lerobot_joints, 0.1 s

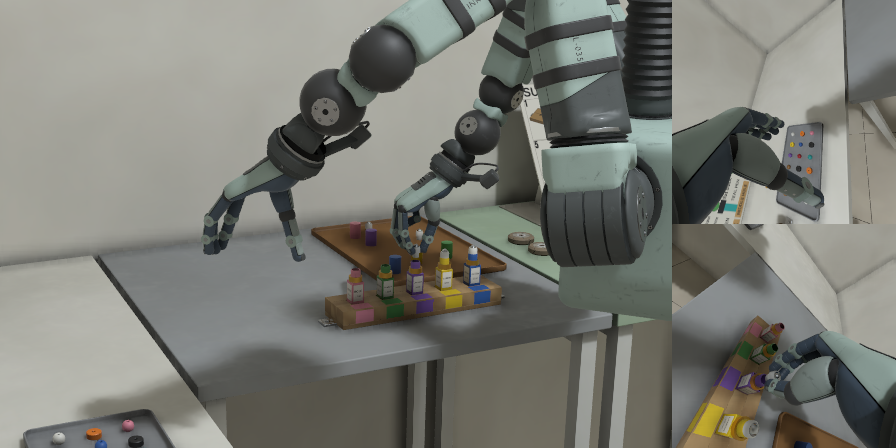R joints 152 11 -19 136 -29 8 -52, 412 -223 907, 0 0 -100, 85 52 0, 7, tips 13 28 104, 20 47 105, 6 48 105, -9 36 46. L joints 170 -13 -36 129 -34 -11 -11, 433 288 1053, 0 0 -100, -100 0 0, 81, tips 13 10 103, 18 -89 104, 3 -89 105, -11 -90 102. Torso joints 680. Base. Camera -109 1373 1444, 36 -89 -29, -92 -38 0
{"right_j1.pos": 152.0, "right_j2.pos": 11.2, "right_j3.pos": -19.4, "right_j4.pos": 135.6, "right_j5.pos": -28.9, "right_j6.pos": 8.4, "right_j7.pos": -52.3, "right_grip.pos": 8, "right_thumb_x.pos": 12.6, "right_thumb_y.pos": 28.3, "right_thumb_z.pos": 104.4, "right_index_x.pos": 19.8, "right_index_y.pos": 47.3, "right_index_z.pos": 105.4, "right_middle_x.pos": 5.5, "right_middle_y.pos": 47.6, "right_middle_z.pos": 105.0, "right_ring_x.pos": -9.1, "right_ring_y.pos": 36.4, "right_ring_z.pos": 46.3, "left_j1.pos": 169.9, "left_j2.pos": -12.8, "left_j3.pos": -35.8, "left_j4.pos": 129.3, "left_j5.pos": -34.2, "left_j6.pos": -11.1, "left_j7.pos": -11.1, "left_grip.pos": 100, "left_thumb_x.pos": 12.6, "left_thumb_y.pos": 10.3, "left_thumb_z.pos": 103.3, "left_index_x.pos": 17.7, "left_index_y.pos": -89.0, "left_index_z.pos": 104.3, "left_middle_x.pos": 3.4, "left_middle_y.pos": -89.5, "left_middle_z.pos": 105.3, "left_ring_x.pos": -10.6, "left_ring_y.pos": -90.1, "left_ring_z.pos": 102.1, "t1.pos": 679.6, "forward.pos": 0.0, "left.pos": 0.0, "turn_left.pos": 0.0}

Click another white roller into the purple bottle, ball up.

{"right_j1.pos": 152.0, "right_j2.pos": 11.2, "right_j3.pos": -19.4, "right_j4.pos": 135.6, "right_j5.pos": -28.9, "right_j6.pos": 8.4, "right_j7.pos": -52.3, "right_grip.pos": 0, "right_thumb_x.pos": 14.2, "right_thumb_y.pos": 39.3, "right_thumb_z.pos": 101.2, "right_index_x.pos": 18.8, "right_index_y.pos": 41.3, "right_index_z.pos": 103.4, "right_middle_x.pos": 5.4, "right_middle_y.pos": 44.2, "right_middle_z.pos": 103.6, "right_ring_x.pos": -9.1, "right_ring_y.pos": 36.4, "right_ring_z.pos": 46.3, "left_j1.pos": 169.9, "left_j2.pos": -12.8, "left_j3.pos": -35.8, "left_j4.pos": 129.3, "left_j5.pos": -34.2, "left_j6.pos": -11.1, "left_j7.pos": -11.1, "left_grip.pos": 100, "left_thumb_x.pos": 12.6, "left_thumb_y.pos": 10.3, "left_thumb_z.pos": 103.3, "left_index_x.pos": 17.7, "left_index_y.pos": -89.0, "left_index_z.pos": 104.3, "left_middle_x.pos": 3.4, "left_middle_y.pos": -89.5, "left_middle_z.pos": 105.3, "left_ring_x.pos": -10.6, "left_ring_y.pos": -90.1, "left_ring_z.pos": 102.1, "t1.pos": 679.6, "forward.pos": 0.0, "left.pos": 0.1, "turn_left.pos": 0.0}
